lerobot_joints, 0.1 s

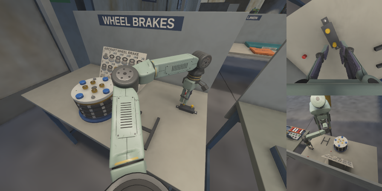R joints -7 108 89 86 72 93 70, 672 -335 84, 0 1 -100, -51 86 0, 33. Torso joints 620. Base. Head -8 40. Camera 240 -11 509, 76 -10 -64, -13 -99 0
{"j1.pos": -7.4, "j2.pos": 108.4, "j3.pos": 88.7, "j4.pos": 85.5, "j5.pos": 71.8, "j6.pos": 92.9, "j7.pos": 70.4, "grip.pos": 28, "t1.pos": 619.9, "forward.pos": 0.0, "left.pos": 0.0, "turn_left.pos": 0.0, "pan.pos": -7.7, "tilt.pos": 40.0}

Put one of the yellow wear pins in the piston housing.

{"j1.pos": -7.6, "j2.pos": 107.9, "j3.pos": 89.1, "j4.pos": 86.1, "j5.pos": 72.3, "j6.pos": 92.3, "j7.pos": 70.3, "grip.pos": 19, "t1.pos": 619.8, "forward.pos": 0.0, "left.pos": -0.1, "turn_left.pos": 0.0, "pan.pos": -7.7, "tilt.pos": 40.0}
